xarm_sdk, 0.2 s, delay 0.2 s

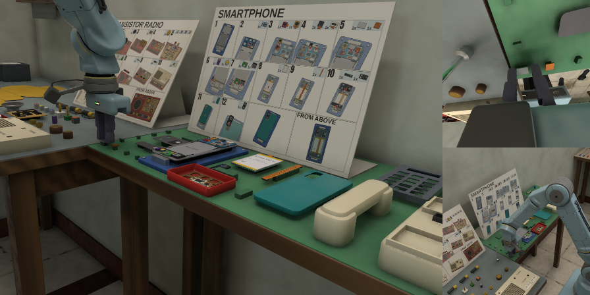R 483 98 22, 0 0 -100, 0 -100 0, 23. Camera 104 -597 222, 70 66 -28, 69 -72 4
arm.set_servo_cartesian([483.2, 98.5, 21.6, -180.0, 0.1, -0.1])
arm.set_gripper_position(276)

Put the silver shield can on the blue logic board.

arm.set_servo_cartesian([482.7, 97.3, 20.9, -180.0, 0.1, -0.1])
arm.set_gripper_position(217)
